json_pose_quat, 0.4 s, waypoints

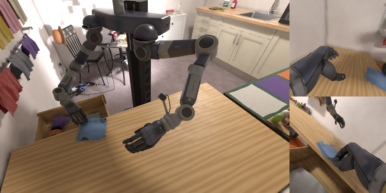R 467 22 801, 6 57 -82, 8 82 57, 1, tips 16 40 123, 21 55 125, 4 56 125, -12 51 122, -28 53 109. L 453 397 951, 35 -70 -62, -92 -13 -37, 69, tips 15 -5 125, 21 -89 125, 4 -89 126, -13 -90 122, -27 -88 110. Base. Camera 660 625 1449, -59 -44 -67, -58 82 -3
{"right": {"position": [0.467, 0.022, 0.801], "rotation": [0.017, 0.050, 0.953, 0.299], "gripper": 0.001, "thumb": [0.016, 0.040, 0.123], "index": [0.021, 0.055, 0.125], "middle": [0.004, 0.056, 0.125], "ring": [-0.012, 0.051, 0.122], "little": [-0.028, 0.053, 0.109]}, "left": {"position": [0.453, 0.397, 0.951], "rotation": [0.131, 0.627, -0.647, 0.414], "gripper": 0.069, "thumb": [0.015, -0.005, 0.125], "index": [0.021, -0.089, 0.125], "middle": [0.004, -0.089, 0.126], "ring": [-0.013, -0.090, 0.122], "little": [-0.027, -0.088, 0.110]}, "base": [0.000, 0.000, 0.000]}

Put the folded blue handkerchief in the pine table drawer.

{"right": {"position": [0.468, 0.028, 0.817], "rotation": [0.015, 0.050, 0.962, 0.267], "gripper": 0.000, "thumb": [0.017, 0.048, 0.120], "index": [0.020, 0.049, 0.123], "middle": [0.004, 0.054, 0.124]}, "left": {"rotation": [0.133, 0.626, -0.645, 0.417], "gripper": 0.070, "thumb": [0.015, -0.004, 0.125], "little": [-0.028, -0.091, 0.108]}}
